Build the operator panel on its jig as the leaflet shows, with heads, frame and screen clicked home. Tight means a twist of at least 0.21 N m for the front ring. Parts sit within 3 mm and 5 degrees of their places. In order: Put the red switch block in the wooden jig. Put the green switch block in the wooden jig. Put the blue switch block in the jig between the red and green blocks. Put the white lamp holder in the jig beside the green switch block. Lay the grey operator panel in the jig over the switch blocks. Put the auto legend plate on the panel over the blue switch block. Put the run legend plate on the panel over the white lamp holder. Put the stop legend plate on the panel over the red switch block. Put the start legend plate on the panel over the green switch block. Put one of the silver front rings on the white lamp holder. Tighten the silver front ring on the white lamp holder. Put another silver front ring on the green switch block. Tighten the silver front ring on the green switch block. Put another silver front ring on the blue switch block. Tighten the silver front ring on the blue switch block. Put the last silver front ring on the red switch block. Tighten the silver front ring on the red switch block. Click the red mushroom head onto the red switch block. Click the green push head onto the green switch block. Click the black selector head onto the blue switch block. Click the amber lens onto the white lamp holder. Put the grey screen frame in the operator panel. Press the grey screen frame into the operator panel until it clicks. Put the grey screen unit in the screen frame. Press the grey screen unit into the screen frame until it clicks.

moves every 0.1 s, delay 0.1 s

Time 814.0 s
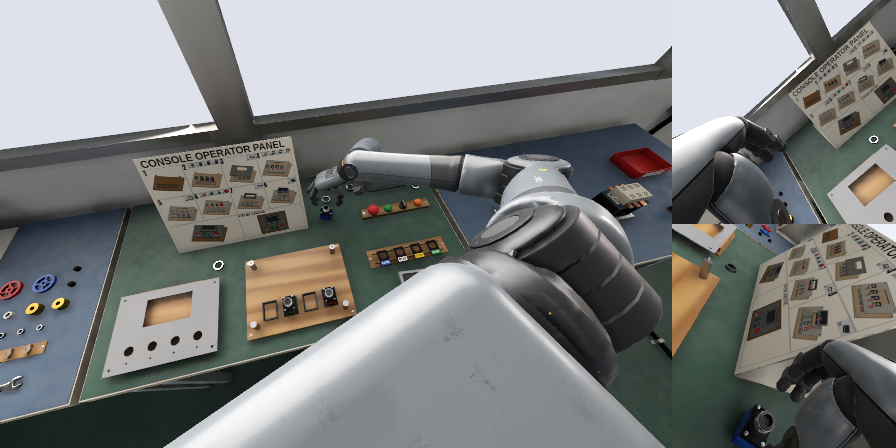C558 R490657372500600500401500514056t517511624i527583625m506583624r487540567e582579320 L366561258500600500513500401096t517513622i529394623m506393625r482393621e392561162 E467557

R497517499500499500500
R498524499
R499527500500499500500
R500521500
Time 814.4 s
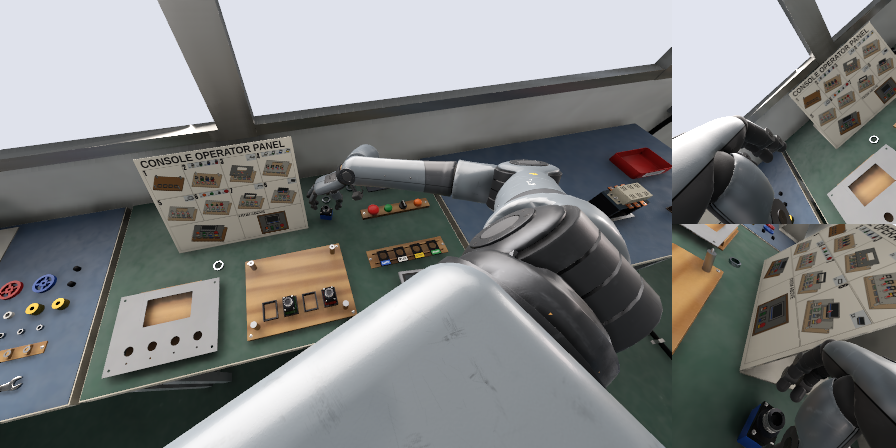C558 R489662371500600500401500514056t517511624i527583625m506583624r487540567e579582320 L366561258500600500513500401096t517513622i529394623m506393625r482393621e392561162 E467557

R500513500
R500506499
R500502499
hold
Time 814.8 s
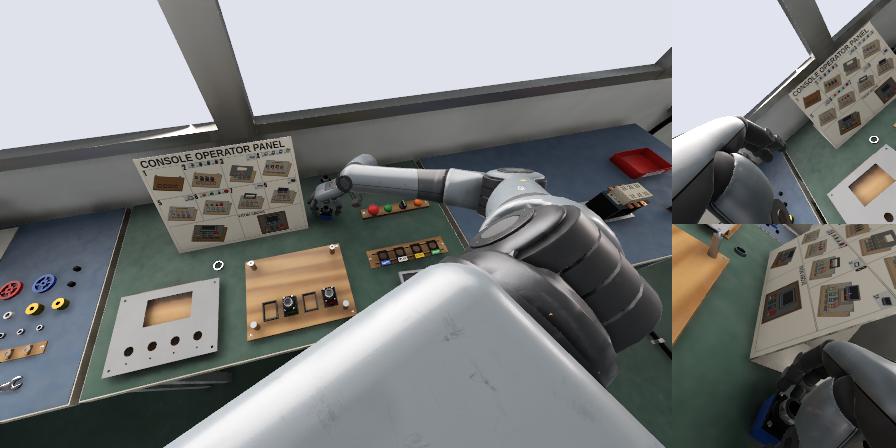C558 R489670371500600500401500513056t517511624i527583625m506583624r487540567e577586319 L366561258500600500513500401096t517513622i529394623m506393625r482393621e392561162 E467557

Rt500504500i500497500m500497500
Rt500506500i500495500m500495500
Ri500495500m500495500
Rt500504500i500495500m500495500
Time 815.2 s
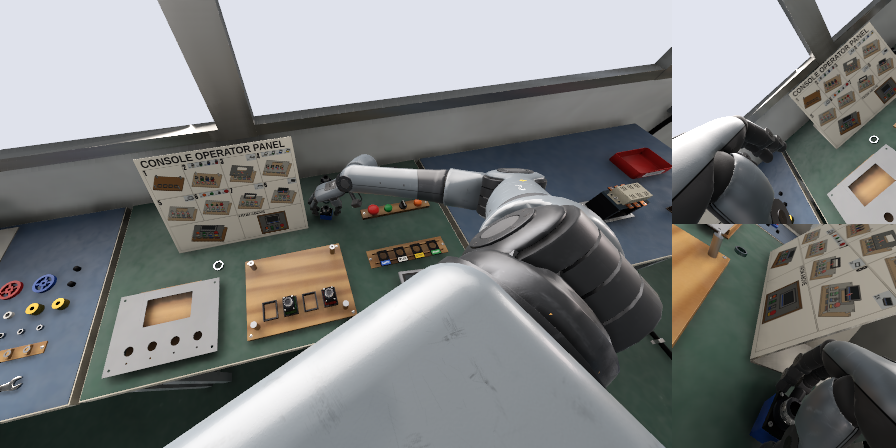C558 R489670371500600500401500513050t517514624i527580625m506580624r487540567e577586319 L366561258500600500513500401096t517513622i529394623m506393625r482393621e392561162 E467557

Rt500504500i500495500m500495500
Ri500495500m500495500
Rt500504500i500495500m500495500
Rt500504500i500495500m500495500
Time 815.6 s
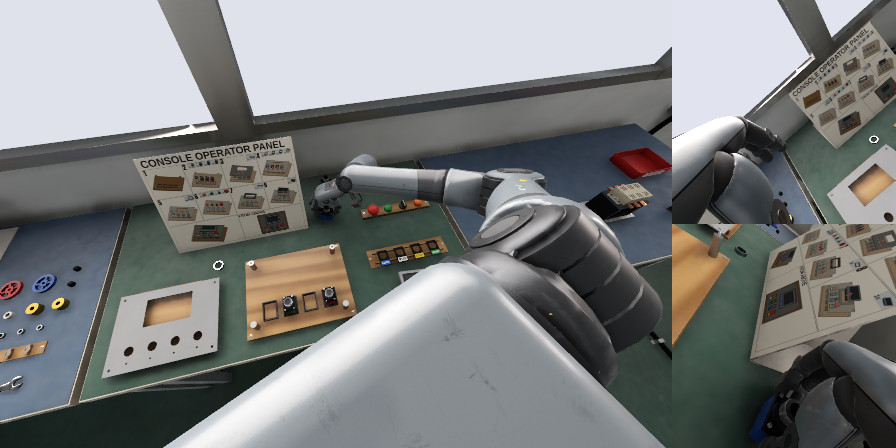C558 R489670371500600500401500513039t517518624i526574625m506573624r487540567e577586319 L366561258500600500513500401096t517513622i529394623m506393625r482393621e392561162 E467557

Rt500503500i500499500m500499500
Rt501510498i500496499m500497499r500500498
Rt502518496i499493498m500493497r500500497
Rt502520496i499491498m500491497r500500497
Rt501520496i499489498m500490497r500500497
R500500500r500500497
